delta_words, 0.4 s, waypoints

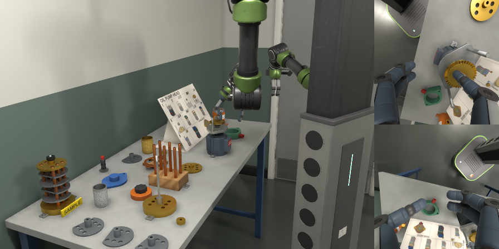R 432 395 1694, 0 100 0, -10 0 -100, 34, tips 0 -26 129, 12 25 130, -12 25 131. L 184 459 1532, 0 100 0, -98 0 19, 73, tips 0 41 145, 12 -49 147, -12 -49 147. Base. Camera 646, -1 30 95, 100 3 0

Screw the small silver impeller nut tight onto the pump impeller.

R left 3 down 1 away 2 tipaway 0 close 1t500500500i500500500m500500500 L left 24 down 1 away 22 ccw 4 open 14t500515499i500500500m500500500 B500501500
